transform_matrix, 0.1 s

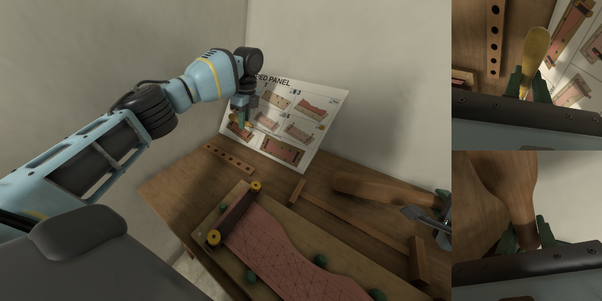R 650 -339 886, 94 -17 -31, 34 23 91, 33. L 682 216 931, -1 -4 -100, 98 -19 0, 19. Base. Head 29 41. Camera 214 40 1232, 66 36 -66, 48 -88 0
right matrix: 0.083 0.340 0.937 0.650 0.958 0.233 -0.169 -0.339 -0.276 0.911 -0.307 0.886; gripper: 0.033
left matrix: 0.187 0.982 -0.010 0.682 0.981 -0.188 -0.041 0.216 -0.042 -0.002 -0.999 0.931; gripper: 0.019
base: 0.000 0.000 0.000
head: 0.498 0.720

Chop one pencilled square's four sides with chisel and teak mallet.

right matrix: 0.088 0.229 0.969 0.648 0.963 0.230 -0.141 -0.339 -0.255 0.946 -0.201 0.908; gripper: 0.000
left matrix: 0.187 0.982 -0.010 0.682 0.981 -0.188 -0.040 0.216 -0.041 -0.002 -0.999 0.931; gripper: 0.000
head: 0.497 0.721
